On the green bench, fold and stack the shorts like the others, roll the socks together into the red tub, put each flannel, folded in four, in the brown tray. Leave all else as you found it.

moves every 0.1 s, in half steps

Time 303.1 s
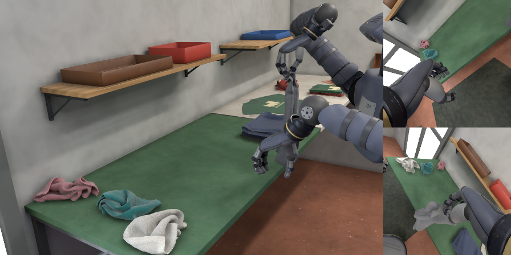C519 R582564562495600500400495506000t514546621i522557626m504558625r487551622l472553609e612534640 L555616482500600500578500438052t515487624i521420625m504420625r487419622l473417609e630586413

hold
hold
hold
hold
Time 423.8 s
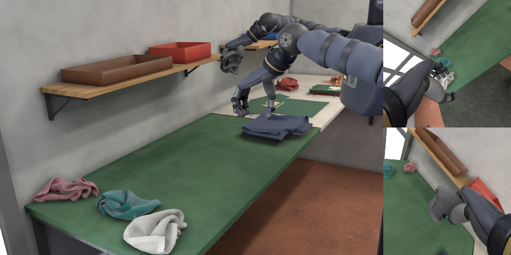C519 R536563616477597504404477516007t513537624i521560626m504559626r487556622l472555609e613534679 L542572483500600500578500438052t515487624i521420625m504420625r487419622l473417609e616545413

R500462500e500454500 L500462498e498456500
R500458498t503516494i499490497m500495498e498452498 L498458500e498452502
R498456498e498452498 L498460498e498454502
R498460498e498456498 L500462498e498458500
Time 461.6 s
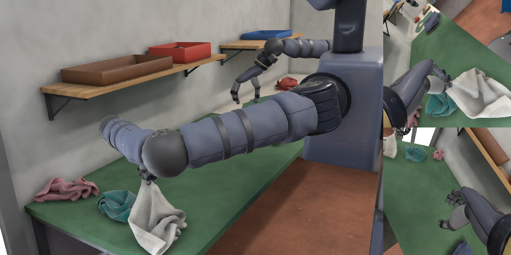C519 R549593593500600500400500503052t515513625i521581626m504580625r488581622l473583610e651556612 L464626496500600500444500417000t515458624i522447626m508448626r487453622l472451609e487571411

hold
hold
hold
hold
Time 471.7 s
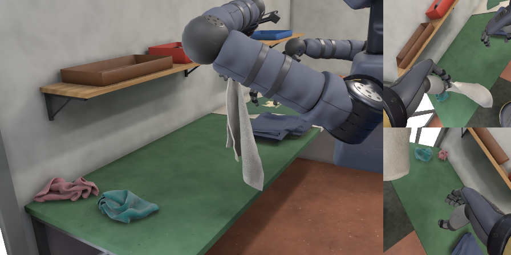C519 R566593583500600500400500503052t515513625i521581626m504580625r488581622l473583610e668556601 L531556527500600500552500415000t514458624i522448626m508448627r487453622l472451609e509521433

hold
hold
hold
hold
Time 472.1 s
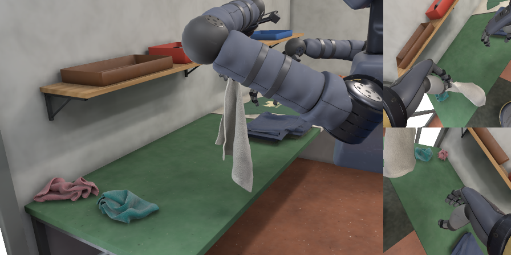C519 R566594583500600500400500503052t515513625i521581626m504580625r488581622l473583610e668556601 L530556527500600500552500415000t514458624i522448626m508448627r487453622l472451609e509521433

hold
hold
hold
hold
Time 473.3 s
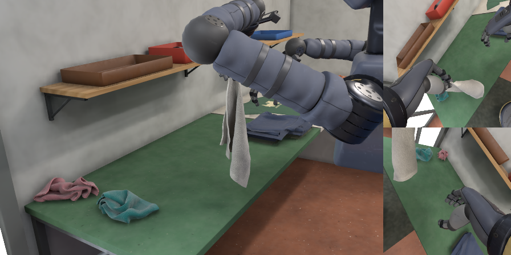C519 R566594583500600500400500503052t515513625i521581626m504580625r488581622l473583610e668556601 L531556527500600500552500415000t514458624i522448626m508448627r487453622l472451609e509521433

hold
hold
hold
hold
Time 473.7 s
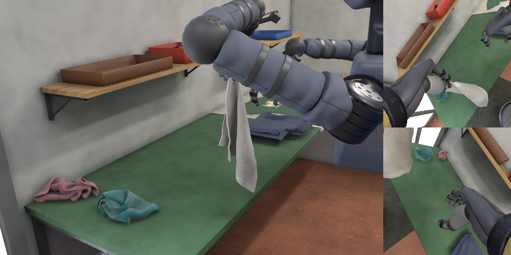C519 R566594583500600500400500503052t515513625i521581626m504580625r488581622l473583610e668556601 L531556527500600500552500415000t514458624i522448626m508448627r487453622l472451609e509521433

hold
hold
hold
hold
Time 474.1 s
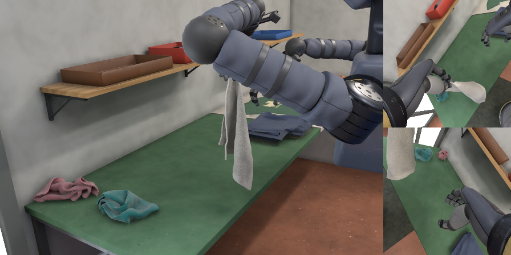C519 R566594583500600500400500503052t515513625i521581626m504580625r488581622l473583610e668556601 L531556527500600500552500415000t514458624i522448626m508448627r487453622l472451609e509521433

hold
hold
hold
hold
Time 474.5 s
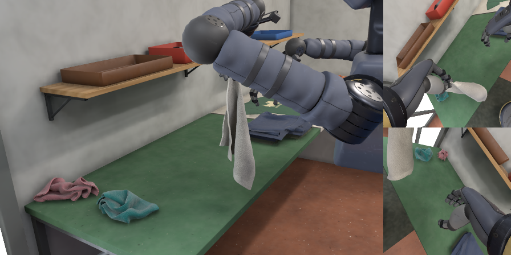C519 R566594583500600500400500503052t515513625i521581626m504580625r488581622l473583610e668556601 L531556527500600500552500415000t514458624i522448626m508448627r487453622l472451609e509521433

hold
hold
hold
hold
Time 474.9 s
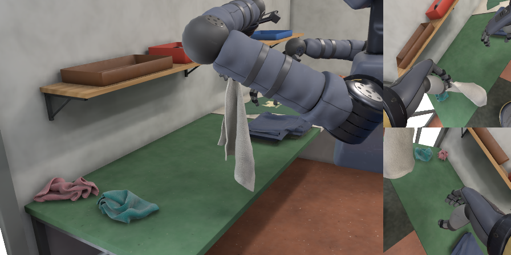C519 R566594583500600500400500503052t515513625i521581626m504580625r488581622l473583610e668556601 L531556527500600500552500415000t514458624i522448626m508448627r487453622l472451609e509521433

L521512488500496500500
L540522478500490500500
L549528472500488500500
L547532474500488500500
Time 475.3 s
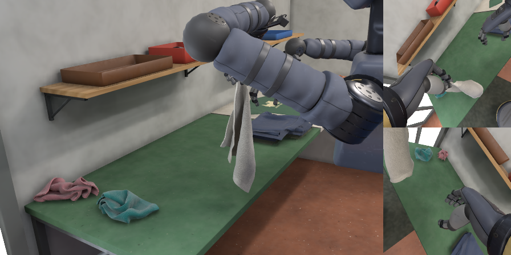C519 R566594583500600500400500503052t515513625i521581626m504580625r488581622l473583610e668556601 L537560523500600500557500418000t514458624i522448626m508448627r487453622l472451609e510520433

L544538477500488500500
L541544481498488500500
L539552480498490500500e510486519
L539558482500490500500
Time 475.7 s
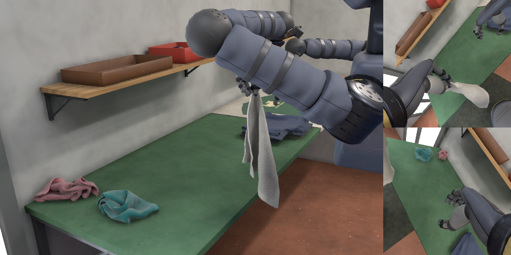C519 R566593583500600500400500503052t515513625i521581626m504580625r488581622l473583610e668556601 L546569519500600500563500423000t514458624i522448626m508448627r487453622l472451609e511518436

L538568484500490500500
L536578486500492500500
L529586490498492500500
L522588495500490500500
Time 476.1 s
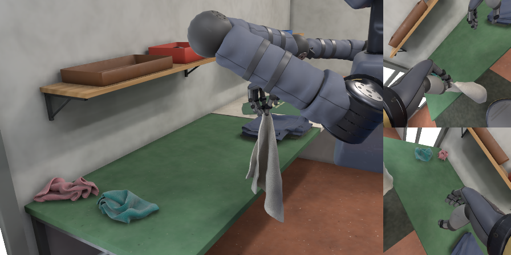C519 R566593583500600500400500503052t515513625i521581626m504580625r488581622l473583610e668556601 L554584516500600500568500427000t514458624i522448626m508447627r487453622l472451609e511520445

L513590499500490500500e501524549
L506590501500492500500e500532547
L502590502500492500500e498538545
L502590500500494500500e498544545
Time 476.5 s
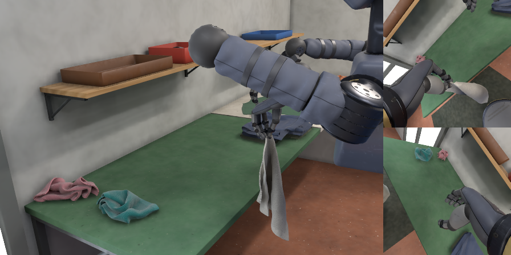C519 R566593583500600500400500503052t515513625i521581626m504580625r488581622l473583610e668556601 L556603516500600500573500431000t514458624i522448626m508447627r487453622l472451609e511528456

L502590500500494500500e499548543
L502586502500494500500e500548539
L502582502500492500500e504550538
L502578502500492500500e505550534
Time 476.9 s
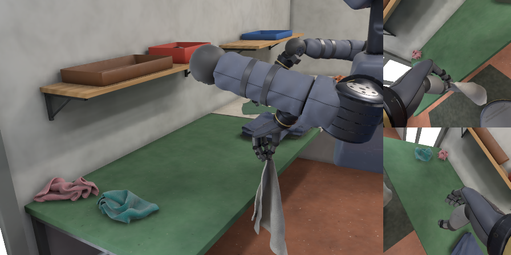C519 R566594583500600500400500503052t515513625i521581626m504580625r488581622l473583610e668556601 L556622516500600500576500435000t513458624i522448626m508447627r487453622l472451609e511540466

L500572502500492500500e497558522
L495566505502492500500e492576508
L492564508502490500500e488592497
Re500496500 L487560511500490500500e491582494
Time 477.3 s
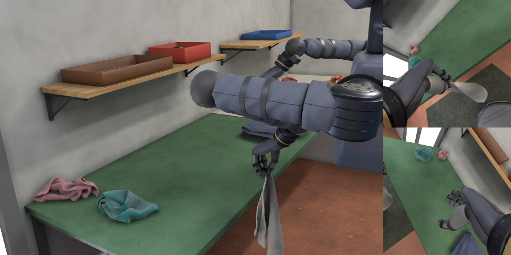C519 R566593583500600500400500503052t515513625i521581626m504580625r488581622l473583610e668556601 L555636518500600500580500440000t513458624i522449626m508447627r487453622l472451609e510557469

L487556513500490500500e496570491
L487552513500490500500e500560492
L492532508e498534491
hold
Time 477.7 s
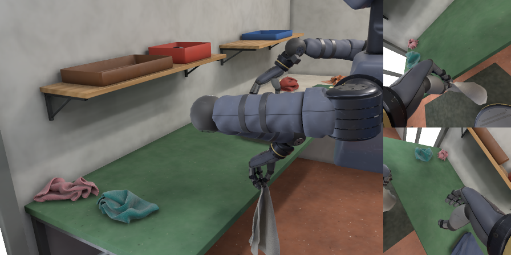C519 R566593583500600500400500503052t515513625i521581626m504580625r488581622l473583610e668555601 L553646520500600499583499445000t513458624i522449626m508447627r487453622l472451609e509570467

L500502500
hold
hold
hold
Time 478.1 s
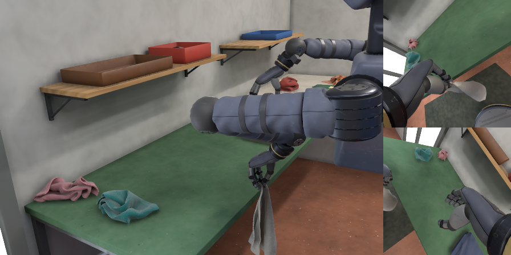C519 R566593583500600500400500503052t515513625i521581626m504580625r488581622l473583610e668555601 L553646520500600500583500445000t513458624i522449626m508447627r487453622l472451609e509570467

hold
hold
hold
hold
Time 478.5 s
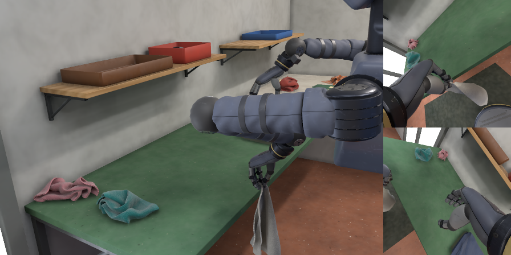C519 R566593583500600500400500503052t515513625i521581626m504580625r488581622l473583610e668555601 L553646520500600500583500445000t513458624i522449626m508447627r487453622l472451609e509570467

hold
hold
L490510506
L481518512
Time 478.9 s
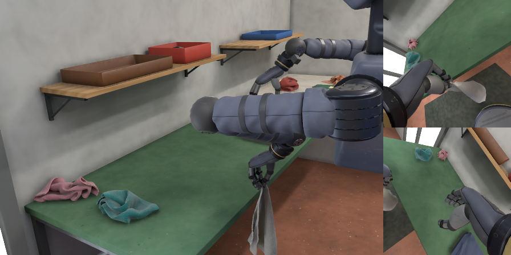C519 R566593583500600500400500503052t515513625i521581626m504580625r488581622l473583610e668555601 L552646521500600500583500445000t513458624i522449626m508447627r487453622l472451609e509570467

L476522515e495516485
L474520517e493524478
L471520518502500500500e494520480
L469520520e496506489
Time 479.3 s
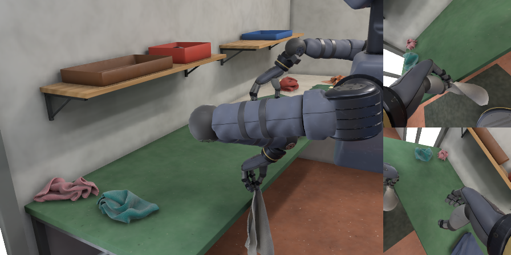C519 R566594583500600500400500503052t515513625i521581626m504580625r488581622l473583610e668555601 L546651524500600500583500445000t513458624i522449626m508447627r487453622l472451609e508575463

L469516522e497494495
L466512525
L462508524
L460506524
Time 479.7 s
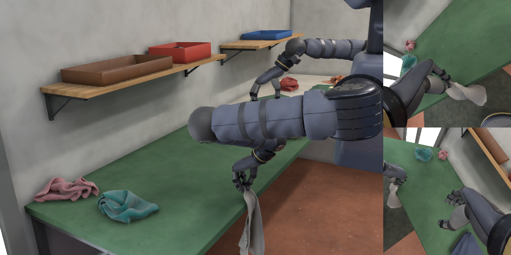C519 R566594583500600500400500503052t515513625i521581626m504580625r488581622l473583610e668555601 L540653529500600500583500445000t513458624i522449626m508447627r487453622l472451609e508575462

L459504526
L461502526e498482502
L464502525
L466502523
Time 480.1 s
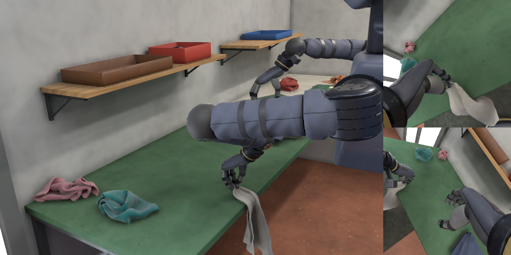C519 R566594583500600500400500503052t515513625i521581626m504580625r488581622l473583610e668555601 L531653535500600500583500445000t513458624i522449626m508447627r487453622l472451609e507573462

L467502521
L469502520
L471502520
L474502517
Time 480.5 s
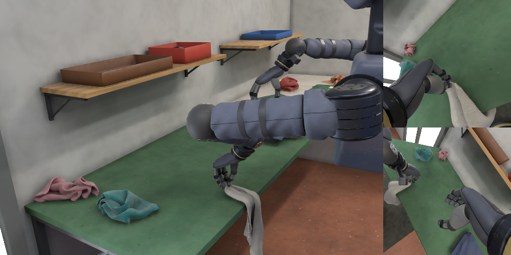C519 R566593583500600500400500503052t515513625i521581626m504580625r488581622l473583610e668555601 L524654539500600500583500445000t513458624i522449626m508447627r487453622l472451609e507573462

L485502511
hold
L500502500
hold
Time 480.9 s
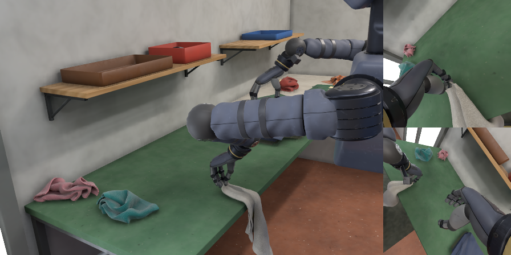C519 R566594583500600500400500503052t515513625i521581626m504580625r488581622l473583610e668555601 L522653541500600500583500445000t513458624i522449626m508447627r487453622l472451609e507573462

hold
hold
hold
hold
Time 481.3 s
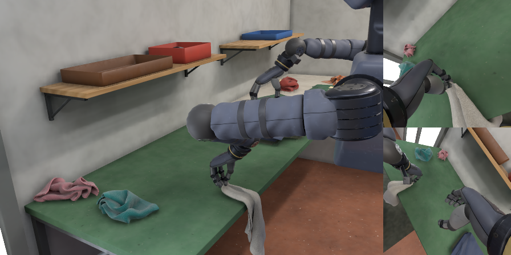C519 R566594583500600500400500503052t515513625i521581626m504580625r488581622l473583610e668555601 L522654541500600500583500445000t513458624i522449626m508447627r487453622l472451609e507573462

L500500500
L493484505500504500500
L484466509500510500500e492464492
L481456512500512500500e490456490
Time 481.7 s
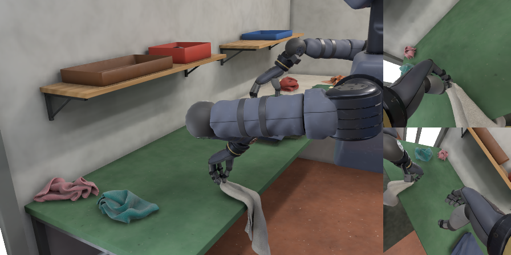C519 R566593583500600500400500503052t515513625i521581626m504580625r488581622l473583610e668555601 L520650542500600500581500442000t513458624i522449626m508447627r487453622l472451609e506570461

L481456510500512500500e490456488
L483456511500514500500
L483454511500514500500
L486450509500516500500
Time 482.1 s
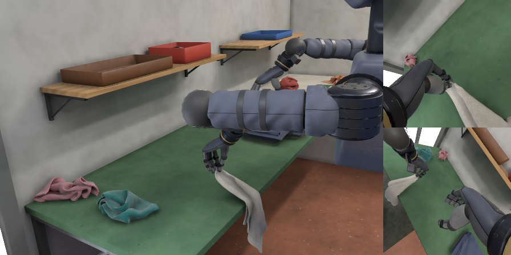C519 R566594583500600500400500503052t515513625i521581626m504580625r488581622l473583610e668555601 L517640544500600500575500434000t513458624i522449626m508447627r487453622l472451609e505563458

L486448509500520500500
L486446507500526500500e494452480
L488442508500528500500
L488438508500530500500
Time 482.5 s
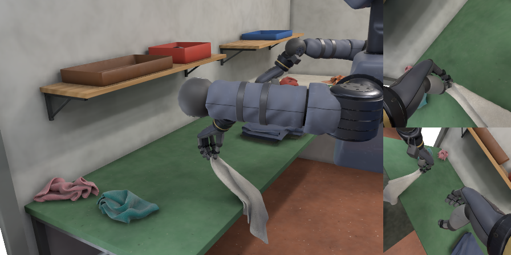C519 R566594583500600500400500503052t515513625i521581626m504580625r488581622l473583610e668555601 L514628546500600500563500422000t513458624i522449626m508447627r487453622l472451609e503554454

L490436508500532500500
L488434506500532500500
L490434506500534500500e501456478
L490432506500536500500e501458476
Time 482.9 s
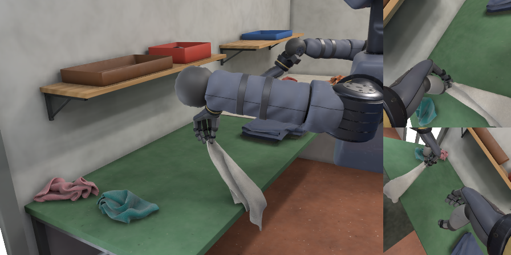C519 R566594583500600500400500503052t515513625i521581626m504580625r488581622l473583610e668555601 L512613547500600500542500409000t513458624i522449626m508447627r487453622l472451609e503546449

L490432506500536500500e502468482
L490432506500536500500e500478482
L491436504500536500500e501486488
L491438504500536500500e500494492
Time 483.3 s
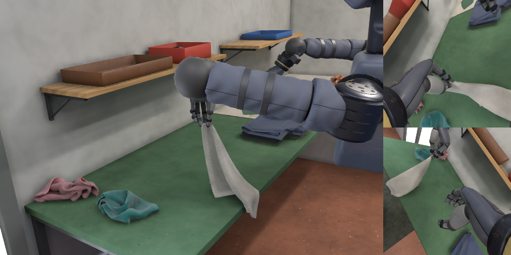C519 R566593583500600500400500503052t515513625i521581626m504580625r488581622l473583610e668555601 L510598549499600500517500401000t513458624i522449626m508447627r487453622l472451609e503542445

L493442505500536500500e500498498
L493444505500538500500e501498504
L493446505500538500500
L493446505500536500500
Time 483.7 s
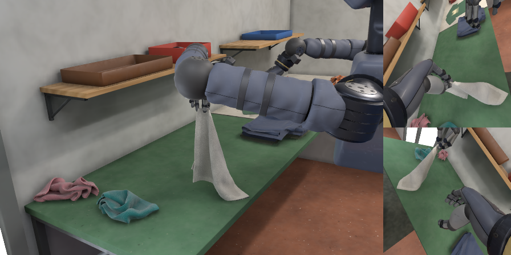C519 R566593583500600500400500503052t515513625i521581626m504580625r488581622l473583610e668555601 L508586550500600501490500401000t514458624i522449626m508447627r487453622l472451609e503542446

L495450505500534500500
L495452503500534500500
L495454503500532500500
L495456503500530500500
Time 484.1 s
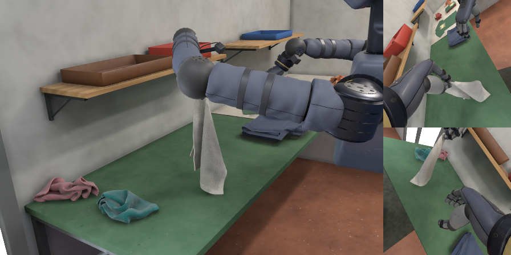C519 R566594583500600500400500503052t515513625i521581626m504580625r488581622l473583610e668555601 L507575550500600501466501406000t514457624i522449626m508447627r487453622l472451609e504543451

L495460503500530500500
L498462502500528500500
L498466502498528500500
L498468502498526500500
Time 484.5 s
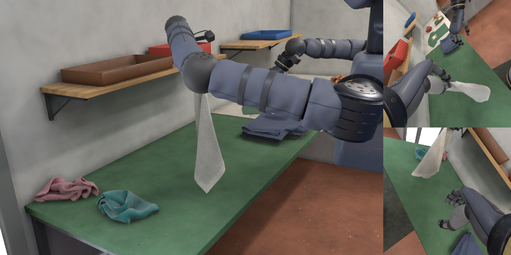C519 R566594583500600500400500503052t515513625i521581626m504580625r488581622l473583610e668555601 L506567551500600501449501414000t514457624i522449626m508447626r487453622l472451609e507541458

L498470502500524500500
L498472502500524500500
L498474502500524500500
L500474502500522502500
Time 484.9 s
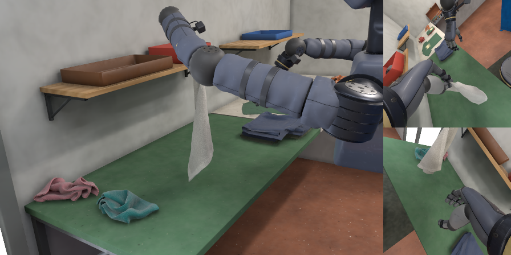C519 R566594583500600500400500503052t515513625i521581626m504580625r488581622l473583610e668555601 L505560551501600501432501426000t514457624i522449626m508448626r487453622l472451609e512539466

L500476500500520502500
L500488498500514500500
hold
hold
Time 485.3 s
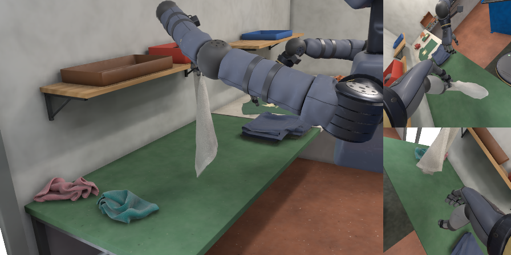C519 R566594583500600500400500503052t515513625i521581626m504580625r488581622l473583610e668555601 L505556552500600501425501434000t514457624i522449626m508448626r487453622l472451609e515537471

hold
L500502500
hold
hold
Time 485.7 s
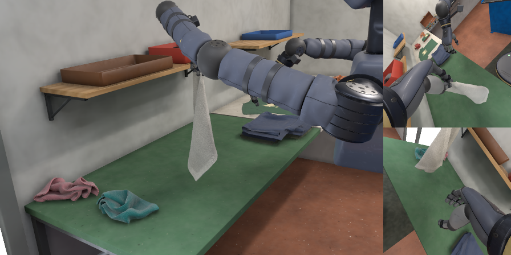C519 R566594583500600500400500503052t515513625i521581626m504580625r488581622l473583610e668555601 L505556552500600501425501434000t514457624i522449626m508448626r487453622l472451609e515537472

hold
hold
hold
hold
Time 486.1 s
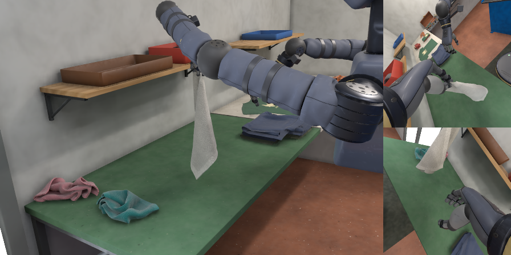C519 R566594583500600500400500503052t515513625i521581626m504580625r488581622l473583610e668555601 L505556552500600501425501433000t514457624i522449626m508448626r487453622l472451609e516537472

hold
hold
hold
hold
